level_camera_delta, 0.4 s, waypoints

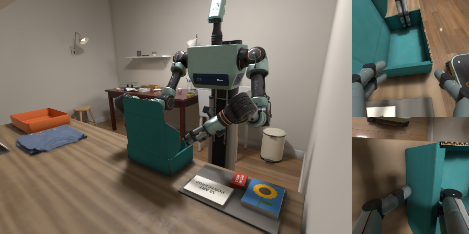R -172 404 839, 35 91 -24, 75 -42 -51, 4, tips 0 -6 142, 12 15 145, -12 14 146. L 66 313 691, -65 68 35, 65 24 73, 85, tips 0 52 146, 12 -50 147, -12 -50 147. Base. Camera 1230, -1 29 96, 100 2 0

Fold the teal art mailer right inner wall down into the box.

R500500500500500500507t500496500i500504500m500504500 L507500496498500499500t500499500i500500499m500500500 B500500500
